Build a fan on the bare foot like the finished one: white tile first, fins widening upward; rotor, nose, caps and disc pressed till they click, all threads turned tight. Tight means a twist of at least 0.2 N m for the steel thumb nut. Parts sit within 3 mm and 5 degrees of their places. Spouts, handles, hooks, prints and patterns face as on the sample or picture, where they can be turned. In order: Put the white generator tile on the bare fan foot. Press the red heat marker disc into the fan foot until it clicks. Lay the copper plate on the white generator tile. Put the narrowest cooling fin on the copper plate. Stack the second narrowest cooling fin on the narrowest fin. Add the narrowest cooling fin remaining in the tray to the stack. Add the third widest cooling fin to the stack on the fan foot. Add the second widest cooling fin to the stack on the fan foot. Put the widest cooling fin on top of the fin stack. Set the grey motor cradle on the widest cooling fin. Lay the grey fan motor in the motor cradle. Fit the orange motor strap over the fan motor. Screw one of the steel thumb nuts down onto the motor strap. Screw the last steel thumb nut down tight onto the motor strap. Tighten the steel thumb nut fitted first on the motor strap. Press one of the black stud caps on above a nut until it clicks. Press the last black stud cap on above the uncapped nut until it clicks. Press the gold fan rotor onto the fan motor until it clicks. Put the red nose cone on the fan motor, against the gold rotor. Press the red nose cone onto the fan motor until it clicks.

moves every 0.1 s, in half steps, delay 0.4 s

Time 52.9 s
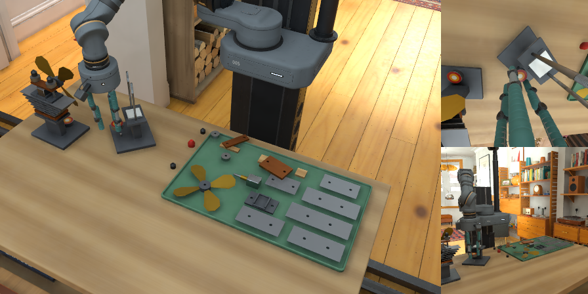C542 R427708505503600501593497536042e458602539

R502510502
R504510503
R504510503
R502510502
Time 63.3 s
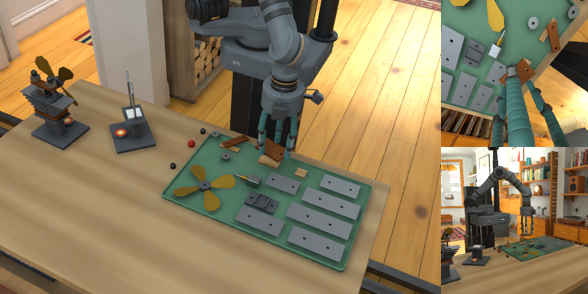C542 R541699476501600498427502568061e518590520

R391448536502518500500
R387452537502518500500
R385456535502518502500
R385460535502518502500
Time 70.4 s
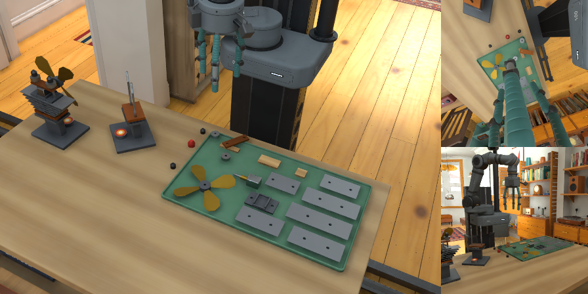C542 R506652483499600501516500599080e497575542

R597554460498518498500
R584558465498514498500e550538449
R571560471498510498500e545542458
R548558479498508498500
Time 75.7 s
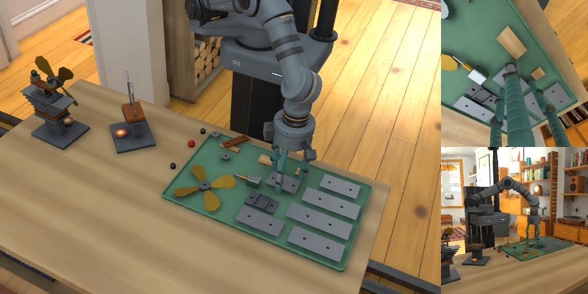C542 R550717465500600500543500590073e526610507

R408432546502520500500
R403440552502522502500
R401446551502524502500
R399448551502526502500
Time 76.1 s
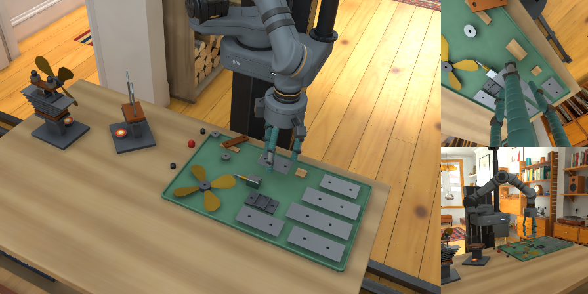C542 R541701469500600499549501587073e520599514

R397450553502526500500
R397452553502528500500
R395456552504528501500e462480565
R394456554504528501500
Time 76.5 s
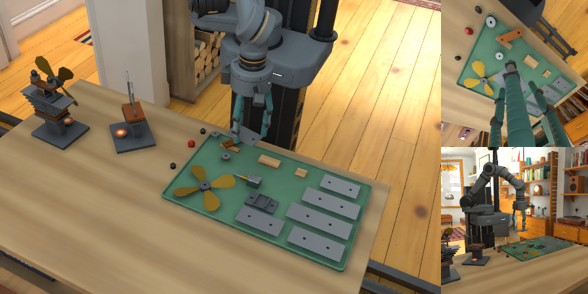C542 R520688481500600499563501578073e508587529

R394458554502528502500
R395460552502526502500
R393462552502524500500
R395464550502522500500
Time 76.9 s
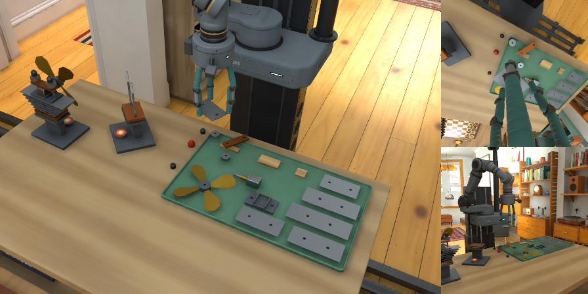C542 R494676494501600500579500561073e496579548

R401470549502518502500
R412474543500514502500
R428480535500510502500
R445488526502508502500
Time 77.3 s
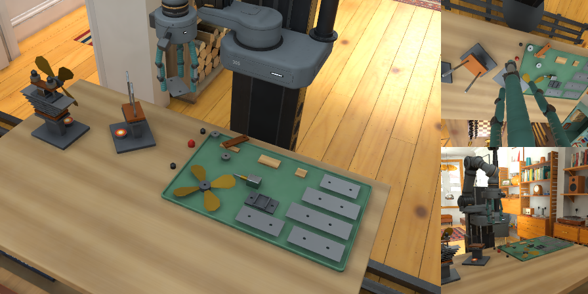C542 R474669505501600500588500547073e491576557

R463496517
R478500511
R489500504500502500500
hold
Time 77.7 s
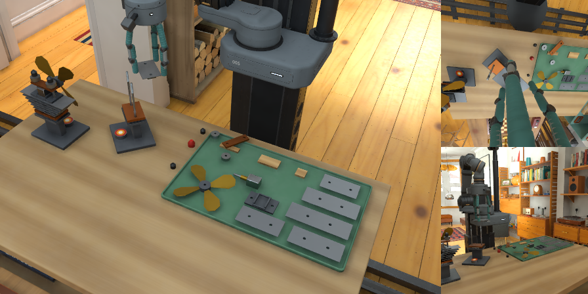C542 R456663514500600499593500538073e486575563

R500500500
hold
hold
hold
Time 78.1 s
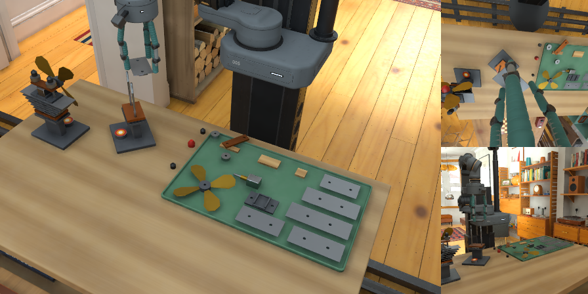C542 R452663516500600500593500536073e484576563

hold
R493502495
R483504489
R472508484
R469510481
R476508484
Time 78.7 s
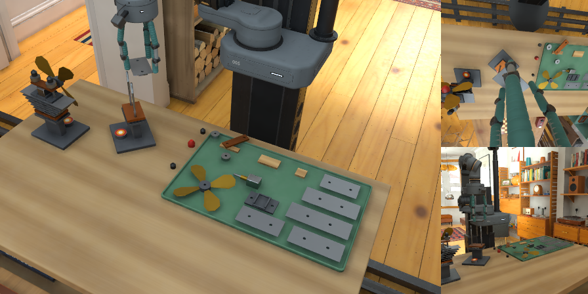C542 R451663516500600500593500536073e484576563

R485502492
R492500497
hold
hold
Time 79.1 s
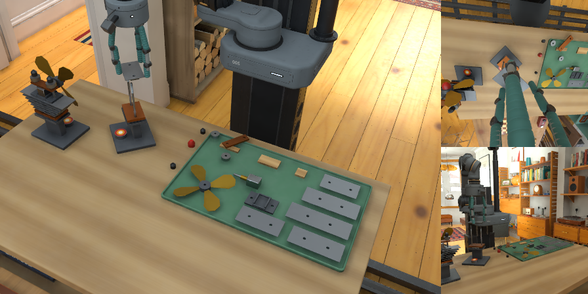C542 R446665512501600500593499536073e480578559

hold
R500502500
R500506500
R500510500
R502512500
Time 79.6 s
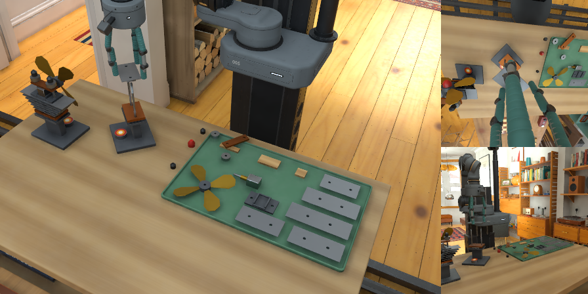C542 R445665512500600500593500536073e479578557

R500510500
R500510500e500510502
R500512500
R500510500
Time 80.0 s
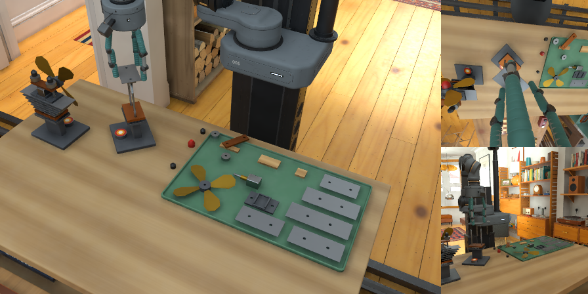C542 R445667512500600500593500536073e479579557

R500506500
hold
hold
R500502500
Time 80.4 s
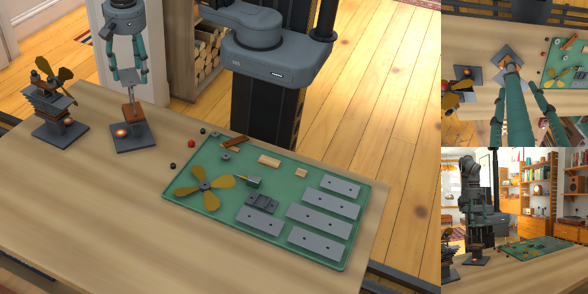C542 R445669512500600500593500536073e479580557

R500510500
R500524500
R500544500
R498562500e490508486
R500570500
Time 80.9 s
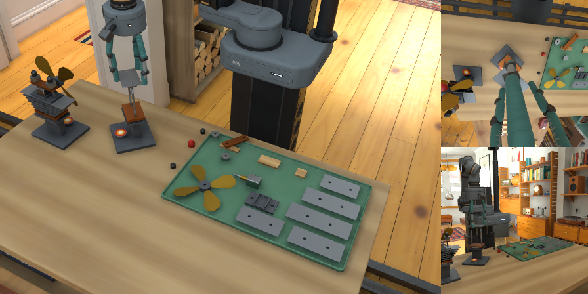C542 R445670512500600500593500536073e479580557

R500570500
R500560500
R500546500e490510486
R500530500e492500487
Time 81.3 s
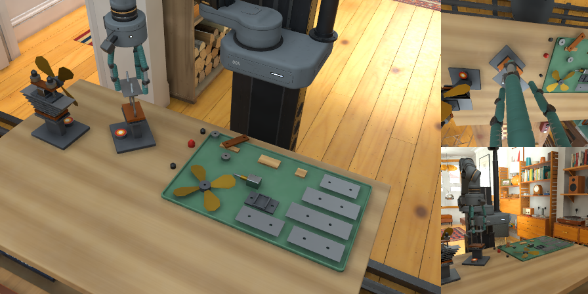C542 R445680512500600500593500536073e477582554

R500518500e495502493
R500508500
R500500500500500500510
R500500500500500500508
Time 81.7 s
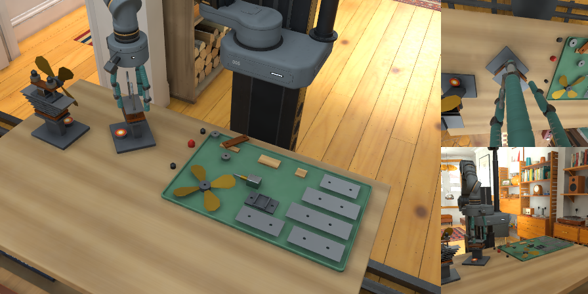C542 R445693512500600500593500536073e474586550

hold
hold
hold
hold
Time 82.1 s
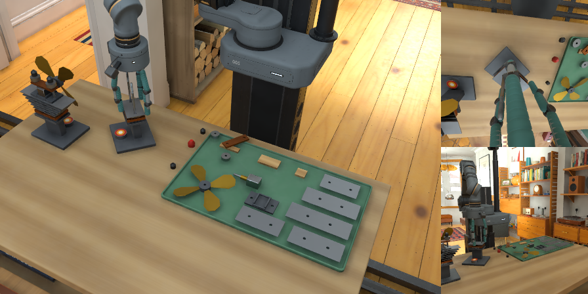C542 R445696512500600500593500536075e473586549

hold
R500486500
R500466500500498500500
R504434501500490500500
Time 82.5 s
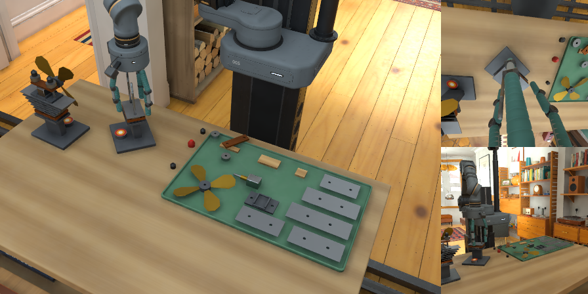C542 R445696512500600500593500536081e473586549

R506406499500478500500
R513388494500468500500
R524380492500462500500
R534380487500456500500
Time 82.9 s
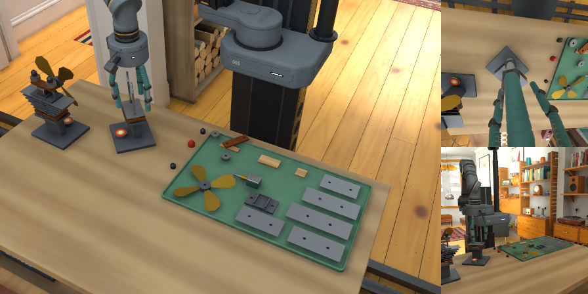C542 R445688512500600500592500539081e475583552

R545382485502452498500
R558388479502446498500
R571396475502444498500
R584406470502440498500
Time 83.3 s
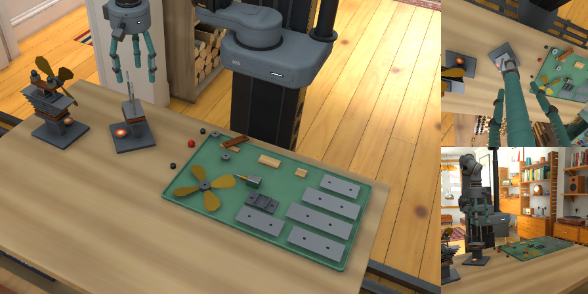C542 R448665510499600499580501559081e481577557

R594416466502436498500
R603430463502434498500
R609444460502432498500
R616458459502428498500
